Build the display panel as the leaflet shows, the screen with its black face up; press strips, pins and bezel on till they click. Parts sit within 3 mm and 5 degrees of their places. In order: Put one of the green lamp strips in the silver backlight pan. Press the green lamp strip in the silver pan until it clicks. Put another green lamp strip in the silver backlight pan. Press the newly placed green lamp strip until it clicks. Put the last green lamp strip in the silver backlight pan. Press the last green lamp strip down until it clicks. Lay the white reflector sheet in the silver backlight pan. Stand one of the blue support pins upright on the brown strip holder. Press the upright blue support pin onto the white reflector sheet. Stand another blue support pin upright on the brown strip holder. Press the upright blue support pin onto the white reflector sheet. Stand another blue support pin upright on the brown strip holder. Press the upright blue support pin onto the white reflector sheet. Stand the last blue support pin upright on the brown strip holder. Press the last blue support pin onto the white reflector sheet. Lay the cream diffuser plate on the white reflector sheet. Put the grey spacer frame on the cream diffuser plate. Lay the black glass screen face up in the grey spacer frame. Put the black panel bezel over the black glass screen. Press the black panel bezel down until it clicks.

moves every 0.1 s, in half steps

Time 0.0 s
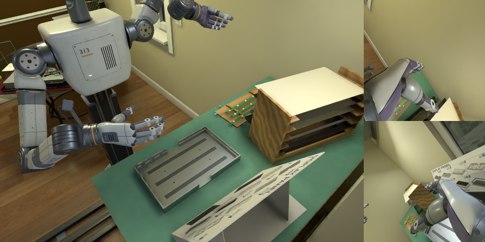C543 R468610376560511579580492440096t515488623i521606624m504606625r487607622l472604602e359659377 L542583491595528489499465406096t515512623i521394624m504394625r487393622l472396602e489533545

hold
R500496500 L500496500
R500486500e500484500 L500484500e500484500
R500470500e500468500 L500470500e502468499
R500456500e500456500 L500456500e500456500
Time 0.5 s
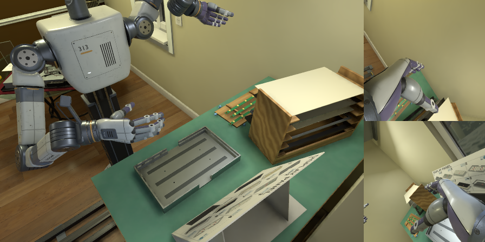C543 R468605376560511579580492440096t515488623i521606624m504606625r487607622l472604602e359656377 L542579491595528489499465406096t515512623i521394624m504394625r487393622l472396602e489530545

R500446500e503452495 L500446500e495454504
R500444500e503452495 L500444500e494454505
R500450500e500454497 L500452500e497456503
R500458500e498458501 L500458500e500458500
R500460500e498458501 L500460500e502456499
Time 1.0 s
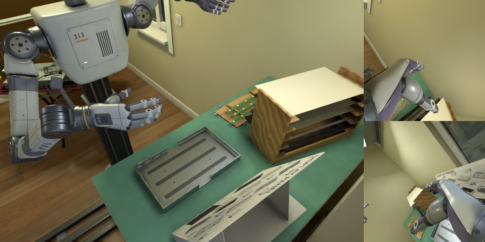C543 R468593376560511579580492440096t515488623i521606624m504606625r487607622l472604602e360644376 L542566491595528489499465406096t515512623i521394624m504394625r487393622l472396602e488518545

R500458500e498458501 L500458500e502456499
R500456500e500456500 L500456500e502456499
R500456500e500456500 L500456500e502456499
R500458500e498458501 L500458500e502456499
R500466500e497460505 L500466500e505458496
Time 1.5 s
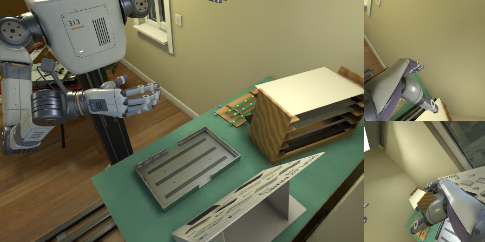C543 R468582376560511579580492440096t515488623i521606624m504606625r487607622l472604602e360633376 L542555491595528489499465406096t515512623i521394624m504394625r487393622l472396602e488507545

R500480500e496472508 L500478500e507468497
R500492500 L500492500e505484496
hold
hold
hold
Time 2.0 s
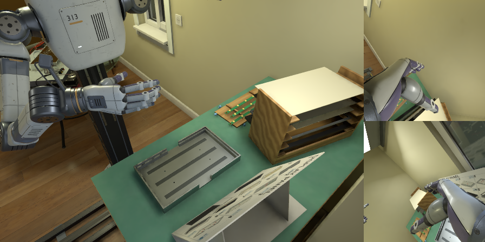C543 R468580376560511579580492440096t515488623i521606624m504606625r487607622l472604602e359629377 L542554491595528489499465406096t515512623i521394624m504394625r487393622l472396602e489503544

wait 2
R500500500503500500500
R497500500510500500500
R492502496521500501500
R485504494534498504500
R480504491547498504500e477512516
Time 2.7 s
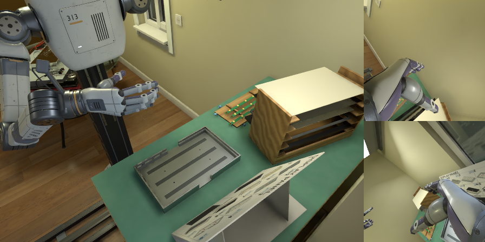C543 R466580375560501580580501440096t515488623i521606624m504606625r487607622l472604602e358631379 L542554491595528489499465406096t515512623i521394624m504394625r487393622l472396602e489503545

R476506486559498504500e471516521
R471508480571498505500e466518528
R465512472582496506500e462522536
R458516464591496504500e457522539
R452522456599494505500e451522544
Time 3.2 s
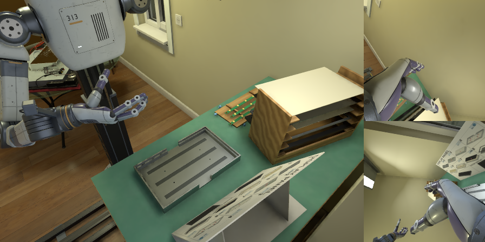C543 R458581369559454567581539456096t515488623i521606624m504606625r487607622l472604602e349635386 L542554491595528489499465406096t515512623i521394624m504394625r487393622l472396602e489503545

R446530449609494505500e446520548
R439536444615492503500e443516554
R433548439621492500500
R426558434627490498500
R423568433629490494500
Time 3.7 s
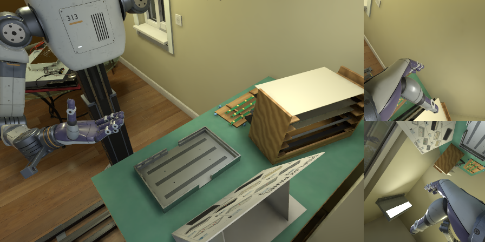C543 R442590351558418499581557517096t515488623i521606624m504606625r487607622l472604602e334639400 L542554491595528488499465406096t515512623i521394624m504394625r487393622l472396602e489503545

R419576437631490490500
R412584442630490486500
R409590450626492481500
R405592458625494477500
R405592468622496473500e444480561
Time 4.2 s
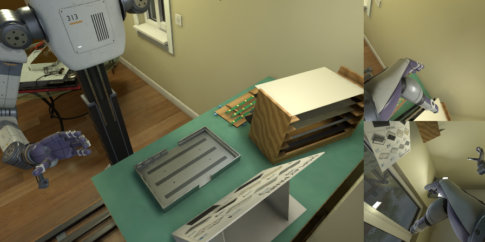C543 R419613335552458425581496559096t515488623i521606624m504606625r487607622l472604602e317636415 L542554491595528488499465406096t515512623i521394624m504394625r487393622l472396602e489503545

R404588477617498470500e447476558
R406582486609500466500e450474553
R410576493603504466500e451470547
R415568499595506465500
R420558503585508465500
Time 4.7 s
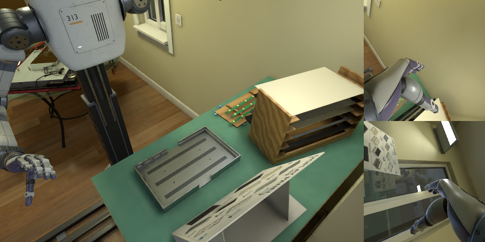C543 R395636331549524416569430521096t515488623i521606624m504606625r487607622l472604602e304629428 L542554491595528488499465406096t515512623i521394624m504394625r487393622l472396602e489503545

R426550503576510467500
R435542506566510470500
R444534507557510472500
R452528508547510475500
R461520506536508481500
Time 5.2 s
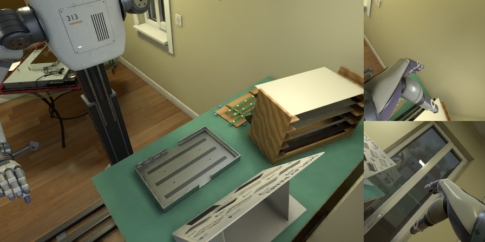C543 R379647333554553435546416471096t515488623i521606624m504606625r487607622l472604602e296621434 L542554491595528489499465406096t515512623i521394624m504394625r487393622l472396602e489503545

R473514504526506487500
R483508504517504492500
Re503502510
R498500501502502499500
R500500500
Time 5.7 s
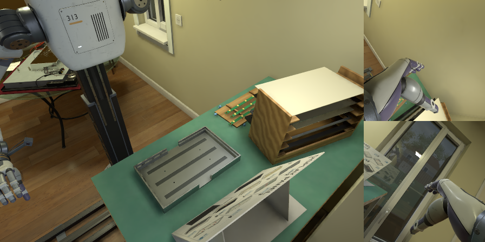C543 R375649334556557440539418458096t515488623i521606624m504606625r487607622l472604602e295619437 L542554491595528489499465406096t515512623i521394624m504394625r487393622l472396602e489503545

hold
hold
hold
L500502497497500500500
L505506493493500498500
L510512487486502498500
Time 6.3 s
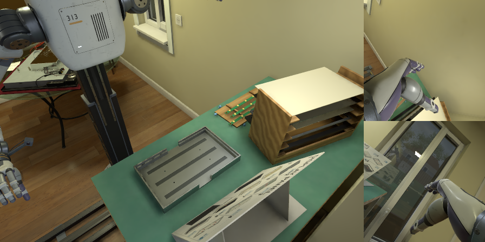C543 R375649334556557440539418458096t515488623i521606624m504606625r487607622l472604602e295620437 L542554490596527488499462408096t515512623i521394624m504394625r487393622l472396602e489503544

L515518480480502498500
L518524475472502497500e533530506
L521532468465502498500e540538509
L522538464458502498500e544546511
L524544460450500499500e549552510
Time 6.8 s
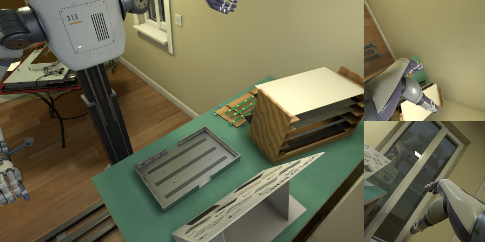C543 R375649334556557440539418458096t515488623i521606624m504606625r487607622l472604602e295620437 L548562482596520479497436423096t515512623i521394624m504394625r487393622l472396602e498511546

L523548456444498501500e552562510
L524554450437494505500e553574509
L523560448431490507500e552584510
L523566448427486508500e550592511
L520570448422482511500
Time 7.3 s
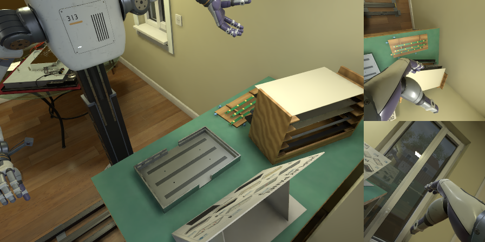C543 R375649334556557440539418458096t515488623i521606624m504606625r487607622l472604602e295620437 L554576469597511479505404472096t515512623i521394624m504394625r487393622l472396602e511530547

L517572451419480517500
L514576450415476522500
L511578453416470526500
L509580457416466529500
L506582459417462534500e500640513
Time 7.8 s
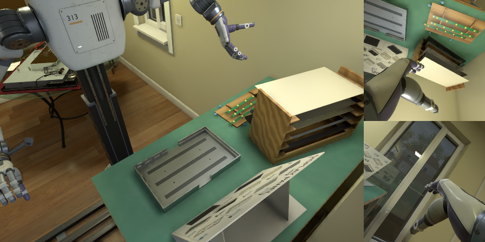C543 R375649334556557440539418458096t515488623i521606624m504606625r487607622l472604602e295620437 L557597458597523493523415547096t515512623i521394624m504394625r487393622l472396602e518559550

L502584465416458536500e487638513
R500500500 L502582470418456538500e473630511
L498582476420454541500e462630513
L496578483423454541500e449622510
L494580489427454540500e438616512
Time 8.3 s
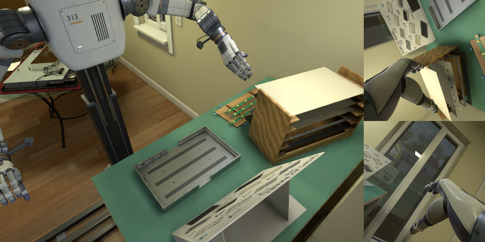C543 R375649334556557440539418458096t515488623i521606624m504606625r487607622l472604602e295620437 L556619453583556504512476596096t515512623i521394624m504394625r487393622l472396602e511592553

L492578493432454540500e431608510
L490576500434454540500e425598506
L489570506439456539500e420588505
L488568510445458537500e417576505
L487564513448460534500e416568501
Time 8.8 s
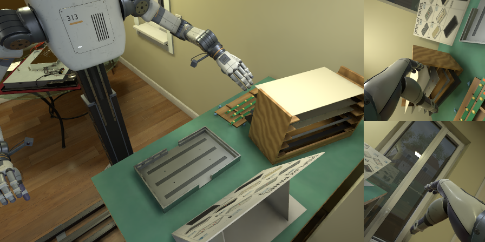C543 R375649334556557440539418458096t515488623i521606624m504606625r487607622l472604602e295620437 L553638453559581494473526593096t515512623i521394624m504394625r487393622l472396602e492616555

L486560514451462532500e416558501
L484554518459466528500e419550498
L484548518463470524500e426540498
L484544518468472521500e433532497
L485540517471474518500e441526496
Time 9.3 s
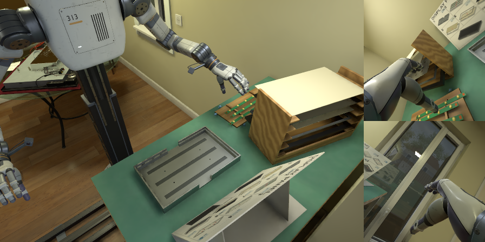C543 R375649334556557440539418458096t515488623i521606624m504606625r487607622l472604602e295620437 L548651457543588479441545567096t515512623i521394624m504394625r487393622l472396602e473628554

L487532516477478516500e448520496
L490526513482484512500e458516495
L492518509486488508500e469510497
L493514508491492508500e478508498
L497506505495496504500e489504499
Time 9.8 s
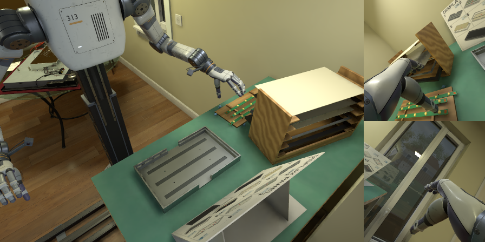C543 R375649334556557440539418458096t515488623i521606624m504606625r487607622l472604602e295620437 L546657460537588472430547553096t515512623i521394624m504394625r487393622l472396602e463631553

Le497502500
L500500500
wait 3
Li499500500m500513500r500505501
Li496500500m500539491r500528499l501515506
Li495500500m501556468r501560478l505546502
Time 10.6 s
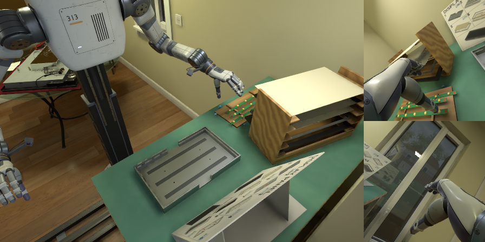C543 R375649334556557440539418458096t515488623i521606624m504606625r487607622l472604602e295620437 L546657460537588472429547553089t515512623i519395624m504422621r487413622l473405607e462632553

Li496500500m502546454r502558452l507563477
Lm502522460r504533448l506546454
Ll503518458
Ll500500480
Ll501500497
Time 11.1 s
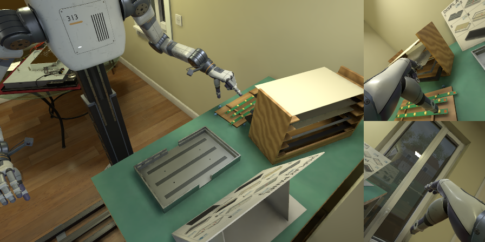C543 R375649334556557440539418458096t515488623i521606624m504606625r487607622l472604602e295620437 L546657460537588472429547553072t515512623i516395624m506456575r490460567l478461562e462632553

Lr500500499l501500498 B500503500
B500513500
Ll500499497 B500528501
B500543501
B500552501
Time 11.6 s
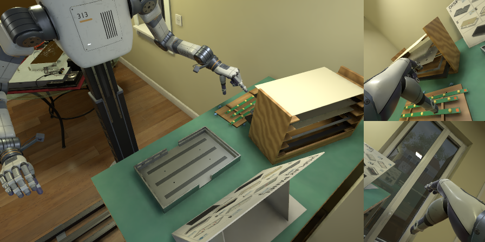C543 R385650342556557440539418458096t515488623i521606624m504606625r487607622l472604602e303620443 L555656468538588472430547553072t515512623i516395624m506456574r490460566l479461560e470632560

B500553501
B500546501
B500534500
B500518500
hold
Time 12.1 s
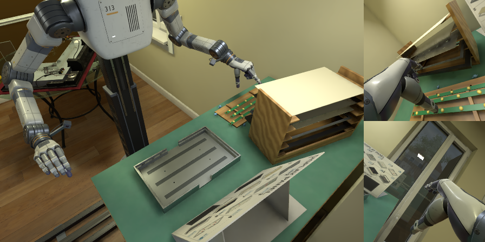C543 R402649355556557440540418459096t515488623i521606624m504606625r487607622l472604602e320620457 L572657481537588472429547553072t515512623i516395624m506456574r490460566l479461560e487632574

hold
hold
hold
hold
hold
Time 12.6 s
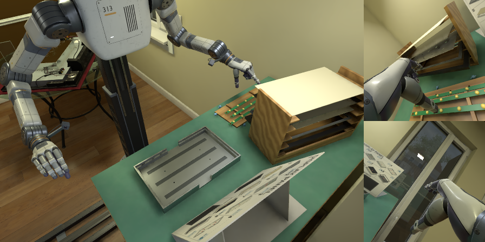C543 R401649354556557440539418459096t515488623i521606624m504606625r487607622l472604602e320620456 L571657480538588472429547553072t515512623i516395624m506456574r490460566l479461560e486632573

hold
hold
hold
hold
L503504500501500502500t500494501i499512501
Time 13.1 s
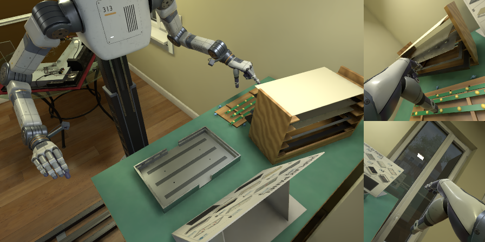C543 R401649354556557440539418459096t515488623i521606624m504606625r487607622l472604602e320620456 L571657480538588472429547553072t515512623i516395624m506456574r490460566l479461560e487632573

L503506500503502503500t500488501i499517499
L504510499504504505500t500486501i500515496
L506516498505506506500t500489497i501514484
L507520497509506508500t500489492i501512485
L509524498510508510500t501487483i501510489
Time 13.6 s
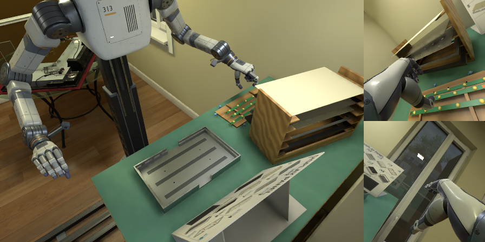C543 R401649354556557440539418459096t515488623i521606624m504606625r487607622l472604602e320620456 L572660480532592475429540558037t516492619i516423609m506456574r490460566l479461560e492629575

L510526497512508511500i501510496
L510526497512508511500t500489490i501510499
L509526495510508512500t500490497i500505500
L510526497510508512500t501490499i501505500
L510528497512508511500t500496499i500502499
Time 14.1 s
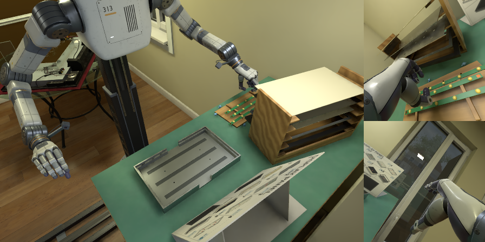C543 R401649354556557440539418459096t515488623i521606624m504606625r487607622l472604602e320620456 L574668479521596482430527566016t517475607i517433608m506456574r490460566l479461560e504623575

L510526497512508511500t501495498i502510496m500500498r500500498l500500498
L510528497512508511500t500499500i500502500m499500500r500500499l501500500
L510526497512508511500t501498500m500500501r500500501l500500501
L510526497510508512500i500499501m500500501r500500501l500500501
L510526497510508512500t501491496i502509496m500500498r500500498l500500498
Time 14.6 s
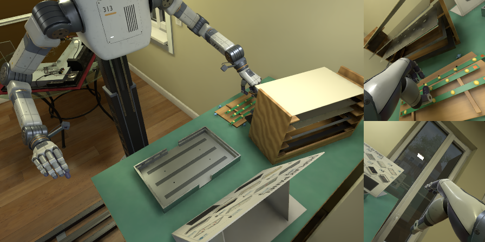C543 R401649354556557440539418459096t515488623i521606624m504606625r487607622l472604602e320620456 L576675479510599491433513573010t518472606i518437607m506456574r490460566l478461560e516618573

L510526497512508511500t500499500i500499500m499500500r500500499l501500500
L509526498510508510500t500500501i499496502m500500501r500500501
L509522498509508508500l500500501
L506520498508506509500i499498501r500500501
L506512498505504506500
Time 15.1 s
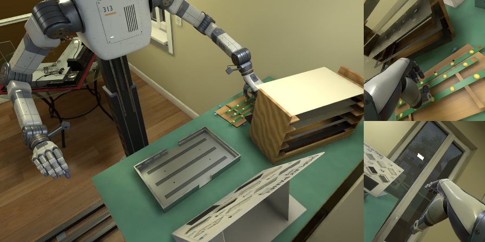C543 R401649354556557440539418459096t515488623i521606624m504606625r487607622l472604602e320620456 L578681478501600499437501578010t518470606i518435608m506456575r490460566l479461559e524615569

L503508497503502503500
hold
hold
hold
L498506501
L498514501501500502500
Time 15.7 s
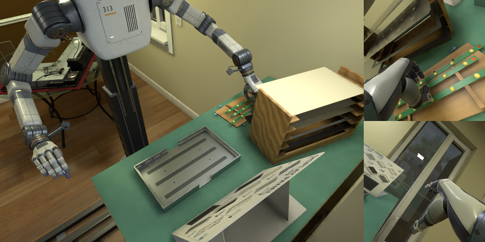C543 R401649354556557440539418459096t515488623i521606624m504606625r487607622l472604602e320620456 L578682478500600500438500578010t518470606i517435608m506456575r490460566l478461559e524615568

L497524500
L497530500
L497530500
L500522500
L500514500
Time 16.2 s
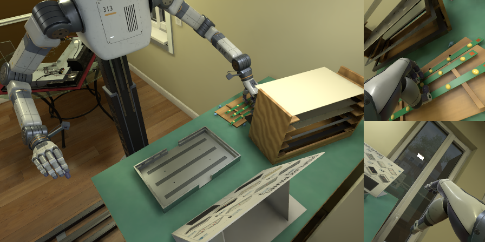C543 R401649354556557440539418459096t515488623i521606624m504606625r487607622l472604602e320620456 L578688478500600500438500578010t518470606i517435608m506456575r490460566l478461559e523618566

L500510500
hold
L500502500
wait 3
Lt500495500i501505500
hold
Li501505500
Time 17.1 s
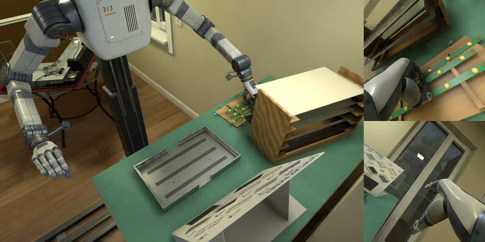C543 R401649354556557440539418459096t515488623i521606624m504606625r487607622l472604602e320620456 L577689478500600500438499578005t518467606i518439608m506456575r490460566l478461559e523618566

Li500505500
Li500505500
Lt500502500i500501499m500500499
Lt500499498i501503497m500500497r500500498l500500498
Lr500500497l501500497
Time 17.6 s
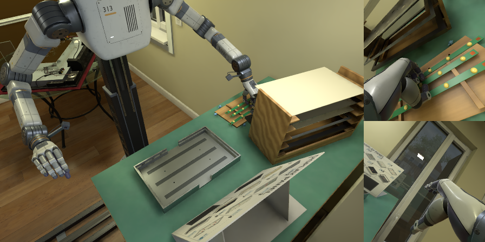C543 R401649354556557440539418459096t515488623i521606624m504606625r487607622l472604602e320620456 L577689478500600500438500578003t518467606i519442607m506456573r490460565l478461558e523619566

Lt500496499i500504499m500500497r500500497
Lm500500497r500500497l501499498
Lm500500497r500500497l500500498
Lm500500497r500500497l500500498
hold
Lm500500497r500499498l500499498
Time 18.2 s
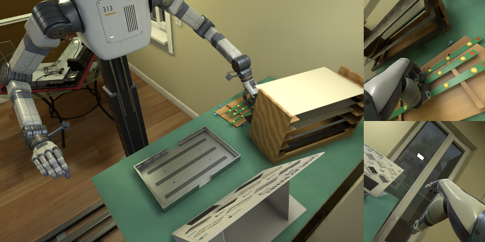C543 R401649354556557440539418459096t515488623i521606624m504606625r487607622l472604602e320620456 L577689478500600500438500578002t517466606i518442608m506456568r490460560l479460555e523618566

hold
hold
L500496500r500499499
L500488500
L499474498
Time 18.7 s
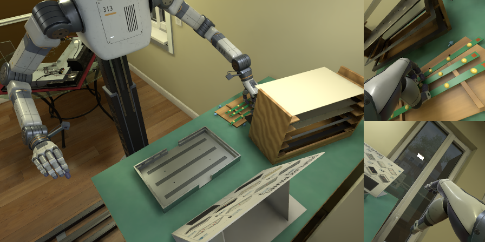C543 R401649354556557440539418459096t515488623i521606624m504606625r487607622l472604602e320620456 L577688478500600500438499578002t517466607i518443608m506456566r490459559l478459553e523618566

L493464495t501495498i501505498m500499500
L481458482
L466458471t501494497m500499499r499499498l500499499
L452464456
L445472447m500500498l500499498
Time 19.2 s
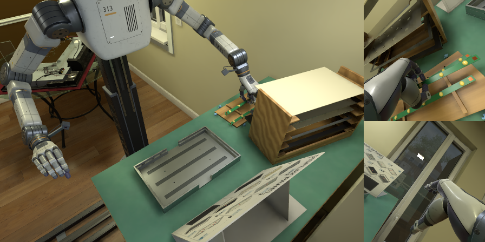C543 R401649354556557440539418459096t515488623i521606624m504606625r487607622l472604602e320620456 L570678472500600500438500578003t517467607i519443608m506455565r490458557l478459552e523618567

L436484439
L430494436
L426498431500502500500
L426500431
L428500432
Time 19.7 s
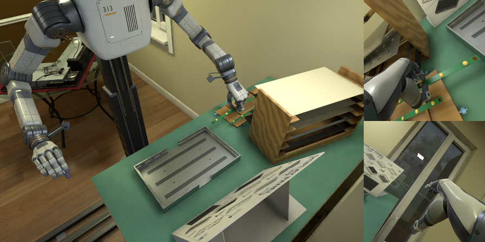C543 R401649354556557440539418459096t515488623i521606624m504606625r487607622l472604602e320620456 L552677455500600500438500579003t517467607i519443608m506455563r490458557l478458551e518629556

L428500432
L428500432
L429500431500502500500
L432500429
L435500426
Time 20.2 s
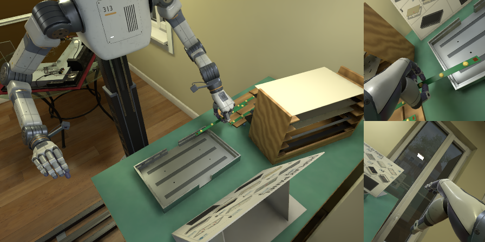C543 R401649354556557440539418459096t515488623i521606624m504606625r487607622l472604602e320620456 L534677437500600500439500579003t517467607i519443608m506455563r490458557l478458551e510639540

L439500424e477524424
L443500420500502500500
L448502416
L450502412
L455502413
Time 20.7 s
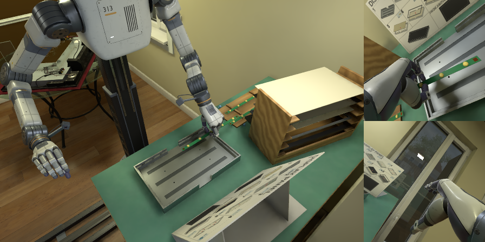C543 R401649354556557440539418459096t515488623i521606624m504606625r487607622l472604602e320620456 L520677416500600500440499580003t517467607i519443608m506455563r490458557l478458551e504644519

L460502412e494494415
L463502409e524478414
L466500407e528470413
L470502409498502501500
L469502407
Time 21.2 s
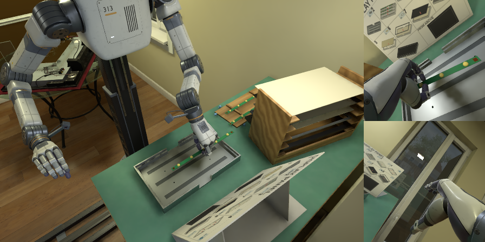C543 R401649354556557440539418459096t515488623i521606624m504606625r487607622l472604602e320620456 L511678393499600500440499580003t517467607i519443608m506455563r490458557l478458551e505640497

L471510416
L473518424
L478532441
L484538454e491480456
L490540472e506480469
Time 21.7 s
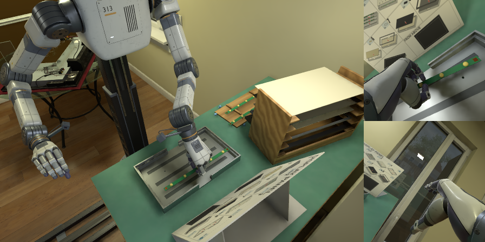C543 R401649354556557440539418458096t515488623i521606624m504606625r487607622l472604602e320620456 L505684376499600500441499580003t517467607i519443608m506455563r490458557l478458551e498635480

L495536484e515482480
L498528494e512488490
L500520500500500500500e509494495
Le506496498
hold
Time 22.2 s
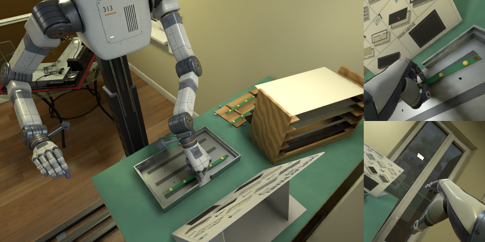C543 R401649354556557440539418459096t515488623i521606624m504606625r487607622l472604602e320620456 L504690375499600500440499580003t517467607i519443608m506455563r490458557l478458551e501632477

L500500500
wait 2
L500502500500498500500
L500504497500496500500e505494493
L502508496499492498500e504492489
L503508495500490497500e503490487
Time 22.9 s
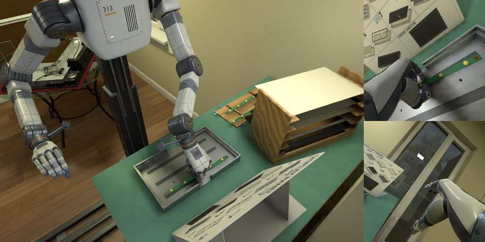C543 R401649354556557440539418459096t515488623i521606624m504606625r487607622l472604602e320620456 L505691375500600500437500578003t517467607i519443608m506455563r490458557l478458551e502631476

L500510497502492499500e501492489
L500508497500496500500e505492491
L500508500500498500500e506492495
Le507494497
L501508502
